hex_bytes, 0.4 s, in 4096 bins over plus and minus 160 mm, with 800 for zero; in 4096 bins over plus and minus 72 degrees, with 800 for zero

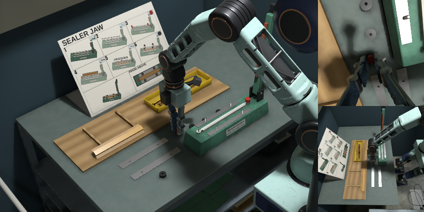R -22 1120 1315, 0 100 0, 62 0 -78, 17. Base. Camera 1151, -5 61 79, 100 8 0

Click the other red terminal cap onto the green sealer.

81E8974E7800800800EF4800800800
